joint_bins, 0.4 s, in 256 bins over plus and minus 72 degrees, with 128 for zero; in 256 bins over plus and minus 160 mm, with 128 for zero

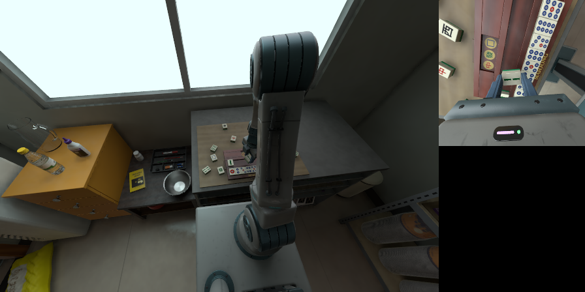R joints -6 24 -18 135 20 23 42, 402 -61 81, 0 0 -100, -95 -33 0, 39. Torso joints 531. Base. Camera -2 142 735, 61 -7 -79, -11 -99 0

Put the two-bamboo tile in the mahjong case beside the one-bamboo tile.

109 133 124 127 138 126 160 67 128 128 128 128
